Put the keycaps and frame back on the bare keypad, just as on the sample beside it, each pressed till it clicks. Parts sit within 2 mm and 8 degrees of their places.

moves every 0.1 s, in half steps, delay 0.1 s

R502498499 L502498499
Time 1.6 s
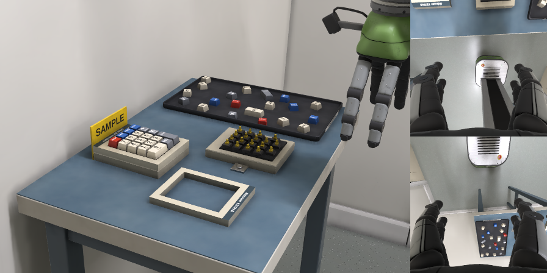C526 R607562487500600500448500414126t518426647i518574647m482574647r482426647e677527469 L558580428500600500551500586126t518574647i518426647m482426647r482574647e622533388

B503501501
B511504502
B523508504
B534513507
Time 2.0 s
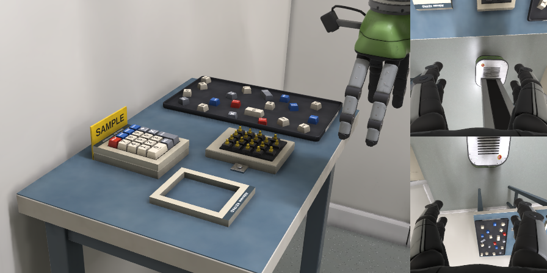C526 R604562487499600500449500414126t518426647i518574647m482574647r482426647e672527470 L556579428499600500551500586126t518574647i518426647m482426647r482574647e618532389

R488504502 B543517509
B550519510
B554520510
B556521511
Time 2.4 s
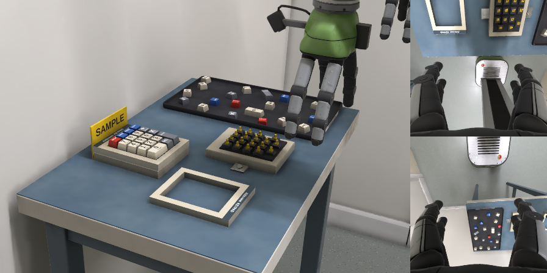C526 R580562490500600500451500413126t518426647i518574647m482574647r482426647e650527473 L533580429500600500549500587126t518574647i518426647m482426647r482574647e598532391

B555521511
B552520511
B546518510
B538514508
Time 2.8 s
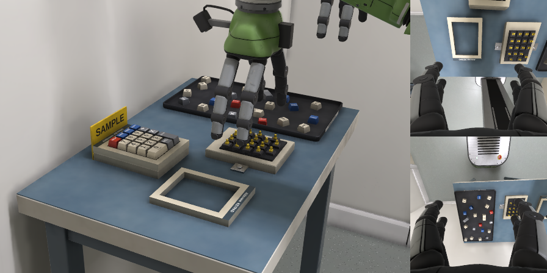C526 R552562491501600500454500411126t518426647i518574647m482574647r482426647e625527476 L507580428500600500546500589126t518574647i518426647m482426647r482574647e576532392

B528510506
B517506503
hold
hold
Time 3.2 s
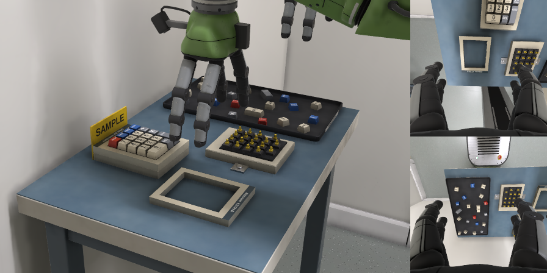C526 R544562491501600500455500411126t518426647i518574647m482574647r482426647e617527477 L500580428501600500545500589126t518574647i518426647m482426647r482574647e568532393

L508496500
hold
hold
hold
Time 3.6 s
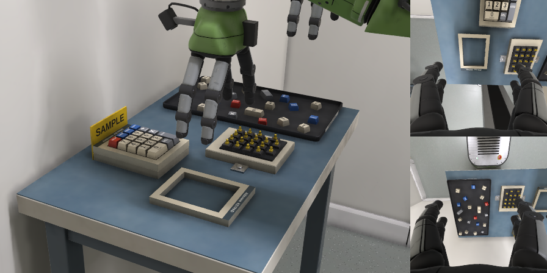C526 R547562491500600500455500411126t518426647i518574647m482574647r482426647e616527478 L502579428500600500545500589126t518574647i518426647m482426647r482574647e568532393

hold
hold
hold
hold
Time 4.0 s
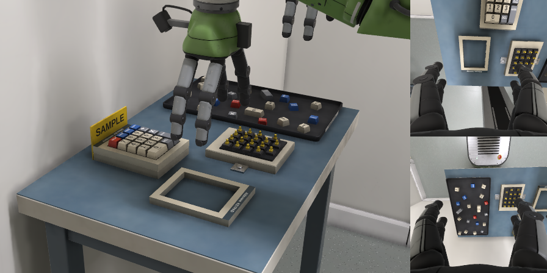C526 R545562491500600500455500411126t518426647i518574647m482574647r482426647e616527478 L501580428500600500545500589126t518574647i518426647m482426647r482574647e568532393

hold
hold
hold
hold
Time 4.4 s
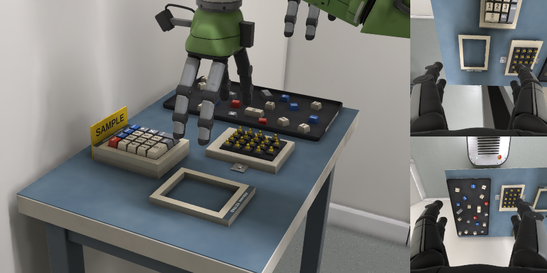C526 R546562491500600500455500411126t518426647i518574647m482574647r482426647e616527478 L501580428500600500545500589126t518574647i518426647m482426647r482574647e568532393

hold
hold
hold
hold
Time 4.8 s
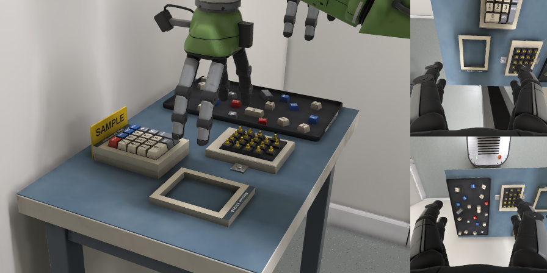C526 R546562491500600500455500411126t518426647i518574647m482574647r482426647e616527478 L501580428500600500545500589126t518574647i518426647m482426647r482574647e568532393

hold
R497510505500512500500 L491500512
R490520509500526500500 L478502528
R483534516500542500500 L463506545500502500500
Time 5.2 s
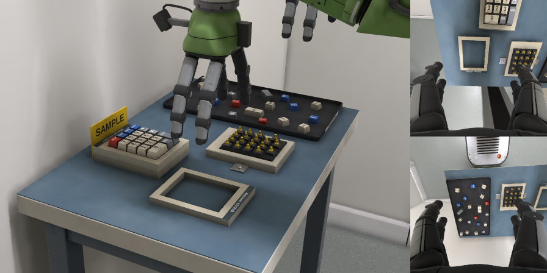C526 R545564492500600500448500415126t518426647i518574647m482574647r482426647e615529478 L499580431500600500545500589126t518574647i518426647m482426647r482574647e565533395

R476544522500554500500e479532507 L452512558e470498519
R470558529500568500500 L443526573500504502500
R466566532500580502500e474530510 L438538578
R463568535500586502500 L448552567
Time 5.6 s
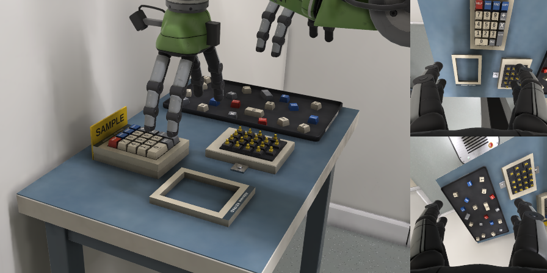C526 R539576497501600500415501448126t518426647i518574647m482574647r482426647e609537480 L488585445500600499547501588126t518574647i518426647m482426647r482574647e552532404

R461568538500586502500 L464558547502502502500
R462566540502586502500 L481554525
R464568541502584502500 L492542510
R467560536500576502500e467526516 L500524500e500508500
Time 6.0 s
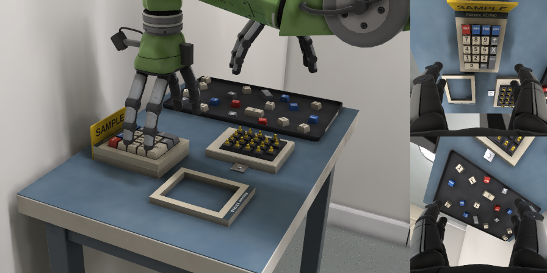C526 R530590506501600500400501506126t518426647i518574647m482574647r482426647e601545483 L482596452500600499548500588126t518574647i518426647m482426647r482574647e546535409

R473550533500564502500
R479538525500548502500 L502500500
R486528520500534502500
R492514510502520502500 L502500500
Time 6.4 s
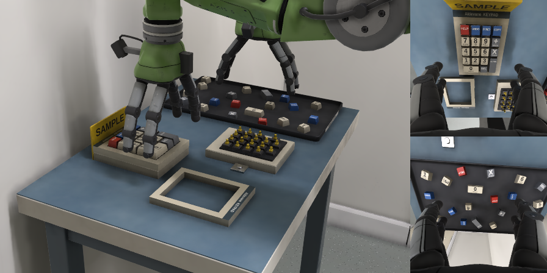C526 R525599511501600499409501542126t518426647i518574647m482574647r482426647e596548486 L482597452500600500548500588126t518574647i518426647m482426647r482574647e546535409

Re496500501 Le498508500
hold
hold
R505498505 L509498486t500497500i500503500m500503500r500497500
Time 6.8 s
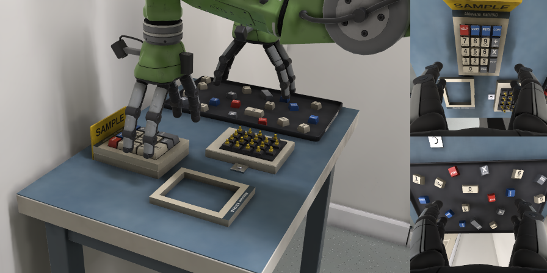C526 R525600512500600500411500545126t518426647i518574647m482574647r482426647e596548486 L482597452500600500548500588126t518574647i518426647m482426647r482574647e546536409

R509498510 L518500471t500495500i500505500m500505500r500495500
R512498518 L529502454500498500500t500495500i500505500m500505500r500495500
R516498523 L538502442t500496501i500507502m500507502r500493502
R519498530 L547508428t500483504i500525505m500525505r500475505
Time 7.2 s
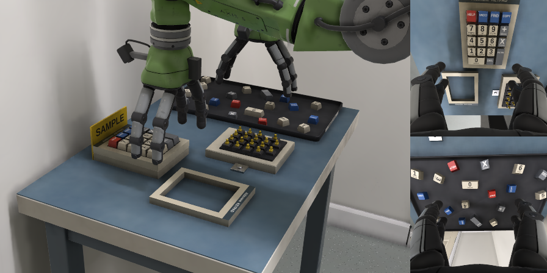C526 R526600515500600500411500545126t518426647i518574647m482574647r482426647e597548486 L487598443500600500547500588121t518569647i518432647m482432647r482568647e553538403

R520498534 L552514421500498498500t500498501i500505501m500505501r500495501
R520498532 L546522424t500489502i500518502m500518502r500482502
R517498529 L537528438498498500500t500509497i500487496m500487496r500513496
R511500522500498502500 L524530460
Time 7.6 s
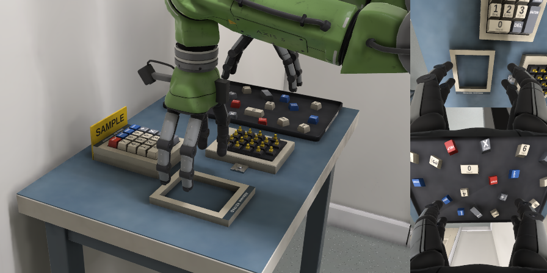C526 R530599523500600500411500545126t518426647i518574647m482574647r482426647e598548488 L497603427500600500546500589103t518562649i518443649m482443649r482557649e565541394

R508500517 L515528478
R506500507500500500500 L506518492
hold
hold
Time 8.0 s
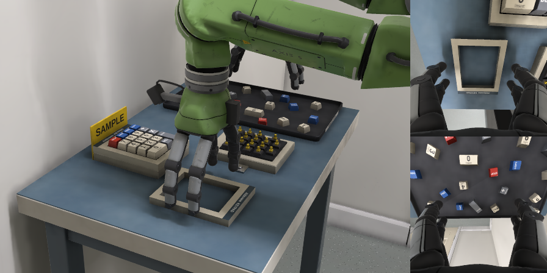C526 R531600524500600500410500545126t518426647i518574647m482574647r482426647e599548488 L498606426500600500546500589120t518568647i518433647m482433647r482567647e568543393

L502498498
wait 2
R502498500 L502498500
L504498499
R502498498
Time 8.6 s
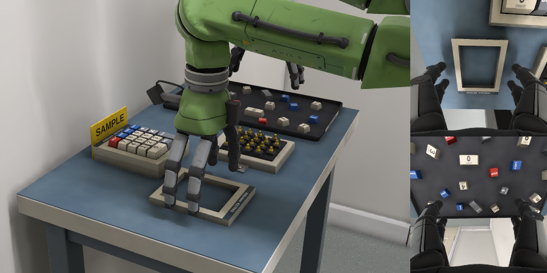C526 R531599524500600500410500545126t518426647i518574647m482574647r482426647e599548488 L498606426500600500546500589120t518568647i518433647m482433647r482567647e568543392

R503498497 L502498498
hold
R502498500
R502498502 L502506500t500493500i500505500m500505500r500495500
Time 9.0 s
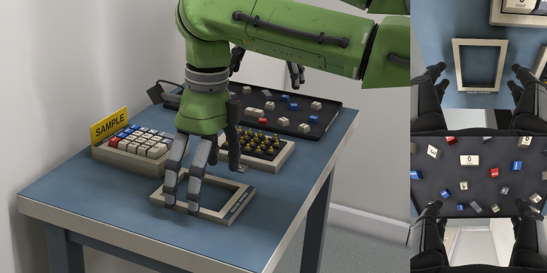C526 R531599524500600500410500545126t518426647i518574647m482574647r482426647e599548488 L498606425500600500546500589120t518568647i518433647m482433647r482567647e568542392

R503498505 L500520500
R507500511 L500526500i500505500m500505500r500495500
R510500516 L500518500t500498500i500505500m500505500r500495500
R513500522 L502506500t500499500i500505500m500505500r500495500
